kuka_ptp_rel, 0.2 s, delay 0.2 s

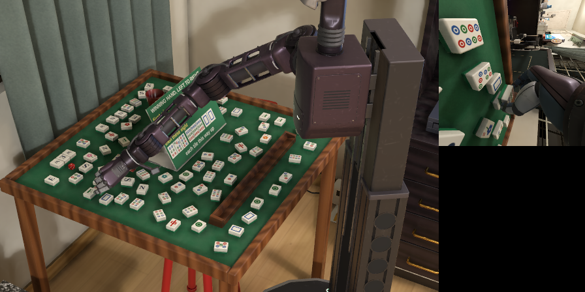R joints 57 27 -92 54 3 -16 21, 663 -158 47, 60 -38 -70, 53 85 -1, 19, tips 12 17 104, 12 61 105, 5 37 58, -8 34 52, -17 33 47. Torso joints 711. Base. Camera 476 1558 1367, -8 -82 -57, -100 10 0

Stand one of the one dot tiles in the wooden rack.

PTP_REL {A1 1.43, A2 9.67, A3 -4.32, A4 9.14, A5 -3.27, A6 12.03, A7 -4.39}
GRIP(4.3)
SET_ring({ring_x 0.1, ring_y -0.2, ring_z -2.1})
SET_little({little_x -0.4, little_y 1.0, little_z -1.0})
